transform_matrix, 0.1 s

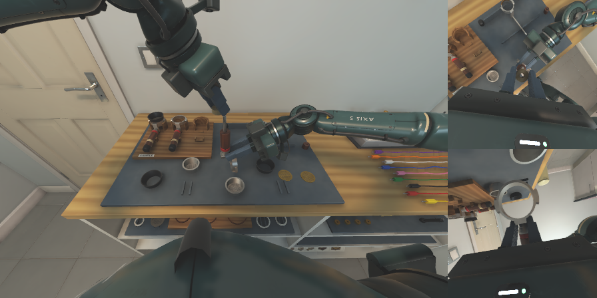R 401 -69 152, -1 90 -43, -100 -1 0, 20. L 393 -40 305, 27 -42 -87, -85 -53 0, 25. Base. Camera 110 -11 456, 71 -10 -70, -14 -99 0
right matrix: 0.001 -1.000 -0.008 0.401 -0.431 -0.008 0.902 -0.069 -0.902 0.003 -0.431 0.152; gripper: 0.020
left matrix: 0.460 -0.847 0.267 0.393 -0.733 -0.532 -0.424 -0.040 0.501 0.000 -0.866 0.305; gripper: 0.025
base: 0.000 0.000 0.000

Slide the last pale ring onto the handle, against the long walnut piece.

right matrix: 0.001 -1.000 -0.008 0.401 -0.429 -0.008 0.903 -0.069 -0.903 0.003 -0.429 0.153; gripper: 0.000
left matrix: 0.465 -0.847 0.259 0.401 -0.730 -0.532 -0.430 -0.051 0.502 0.010 -0.865 0.299; gripper: 0.000
